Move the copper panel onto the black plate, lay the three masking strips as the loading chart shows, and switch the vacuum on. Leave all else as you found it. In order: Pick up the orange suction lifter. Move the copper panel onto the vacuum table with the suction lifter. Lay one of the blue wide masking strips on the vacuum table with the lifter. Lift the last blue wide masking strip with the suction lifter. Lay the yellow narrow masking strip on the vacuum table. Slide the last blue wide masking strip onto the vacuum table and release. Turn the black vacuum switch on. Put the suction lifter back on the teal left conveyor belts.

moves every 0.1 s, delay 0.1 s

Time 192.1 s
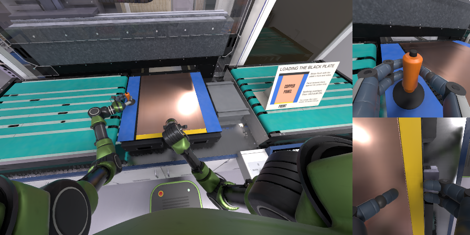C556 R496667336498598521512521403039t500471630i512526630m488526630e553658254 L414657402529517594596500471022t500520645i512481646m488481646e424645279

R501470495m500501500
R501480496
Ri500501500
hold
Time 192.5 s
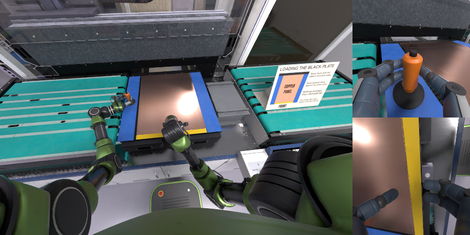C556 R497659335498598521512521403039t500471630i512527630m488527631e551658257 L414657402529517594596500471022t500520645i512481646m488481646e424645279

hold
hold
R495497504497502506500t500505499i500496500m500496500 L502500499
R489494508495504512500i500495500m500495500 L504500499500499500500
R480489515491507520500t500505499 L506500500
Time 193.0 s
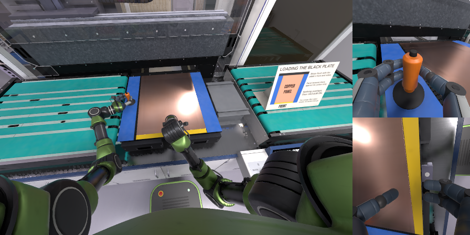C556 R495658335495598519510520403036t500473630i512526630m488526630e549658258 L414657402529517594596500471022t500520645i512481646m488481646e424645279

R474486519488509526500t500505500i500495500m500495500 L508500500
R470484523485512531500t500505500i500495500m500495500 L508500501
R468483524482513533500i500495500m500495500 L508500501
R467483525481515534500t500505500i500495500m500495500 L508500501
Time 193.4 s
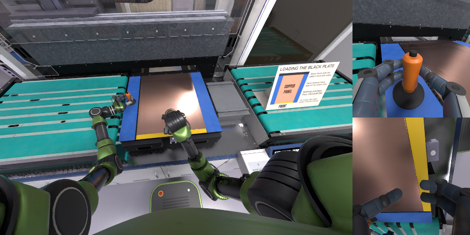C556 R486654341468594508495507400024t500479629i512520630m488520630e545656267 L416657402528517594596500472022t500520645i512480646m488481646e425646278

R467483525479516533500t500505500i500495500m500495500
R468484525478517532500i500495500m500495500
R469484525477517531500t500505500i500495500m500495500 L503499499
R470485524476518530500t500504500i500495500m500495500
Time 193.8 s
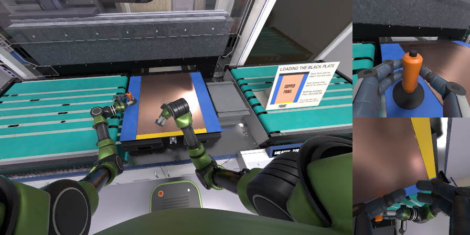C556 R474649349436577495480478405014t500484629i512515630m488515630e542653276 L417657402528517594596500472022t500520645i512480646m488481646e426646278

R470486524475518529500t500504500i500495500m500495500
R471487523474518527500t500505500i500495500m500495500
R472488524473519526500i500495500m500495500
R472489523472519525500t500504500i500495500m500495500
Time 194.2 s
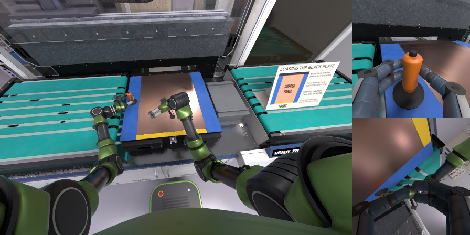C556 R463644357414550492475444421003t500489629i512509630m488509631e541651282 L418657402528517594596500472022t500520645i512480646m488481646e426646278

R473490523471519524500t500505500i500496500m500496500
R474491523471520523500t500501500i500499500m500499500
R474492523470520522500t500503499i500498499m500498499
R474492523469520521500t500504497i500496498m500496498
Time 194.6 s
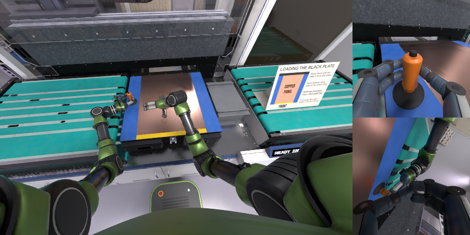C556 R453640365403524500479416450000t500493629i512505630m488505631e539649286 L418657402528517594596500472022t500520645i512480646m488481646e426646278

R475493523468519520500t500505497
R476494523468519519500
R476495523468519518500t500500501i500499500m500499500
R476496522467519517500
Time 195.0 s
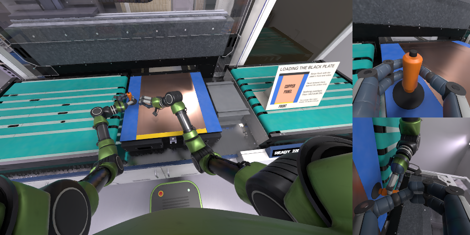C556 R444638373402504517493401487000t500495628i512503630m488503630e536647290 L418657402528517594596500472022t500520645i512480646m488481646e426646278

R476496522466518516500
R477497522465518516500
R477498522465518515500
R478499521465517514500t500501499
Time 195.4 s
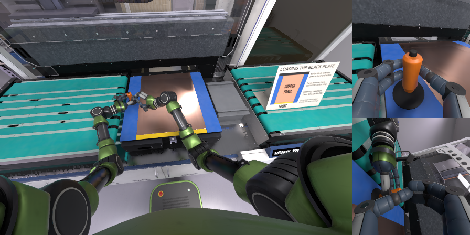C556 R436637381407497537513404525000t500494629i512504630m488504630e532644293 L418657402528517594596500472022t500520645i512480646m488481646e426646278

R478500521464517514500
R478501521464517513500
R478501521463516513500
R479501521463516512500
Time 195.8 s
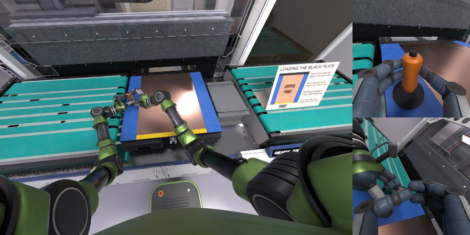C556 R428637389416503555534425556000t500494629i512504630m488504630e526639298 L418657402528517594596500472022t500520645i512480646m488481646e426646278

R479502521463515512500
R479503520463515512500
R480504519463514511500
R481504518464513511500
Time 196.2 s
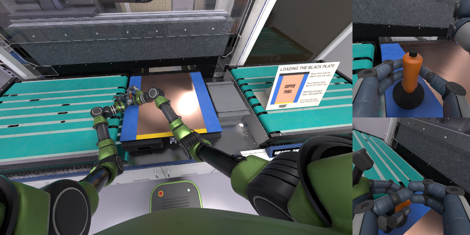C556 R421638397426518564554459574000t500494629i512504630m488504630e520632304 L418657402528517594596500472022t500520645i512480646m488481646e426646278

R483503516466512510500
R486503513472509508500
R490502510479507506500
hold
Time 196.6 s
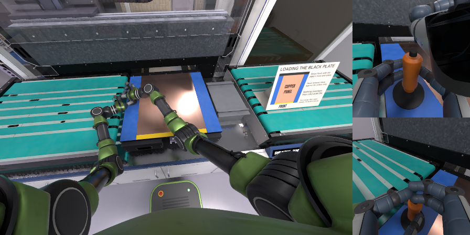C556 R415640402431534564566493575000t500494629i512504630m488504630e515624309 L418657402528517594596500472022t500520645i512480646m488481646e426646277

R498499502494502502500
hold
hold
hold
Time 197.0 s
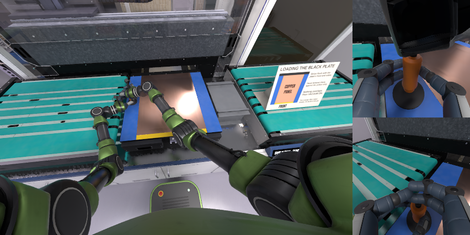C556 R414641403432538563568500573000t500494629i512504630m488504630e515622310 L418657402528517594596500472022t500520645i512480646m488481646e426646277

hold
hold
hold
R502498499
hold
hold
hold
hold
hold
Lt500472487m500525489
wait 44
R502503498
R502507498
R502510498
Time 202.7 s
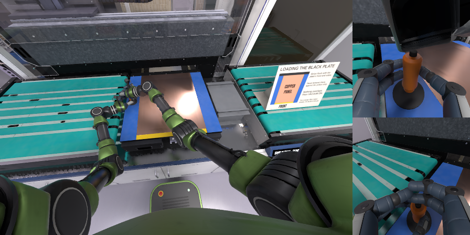C556 R414641403432538563568500573000t500494629i512504630m488504630e515622310 L418657402528517594596500472022t500520645i512481646m488481646e426646277

R501510499
R501511499
R501510499501500500500
hold
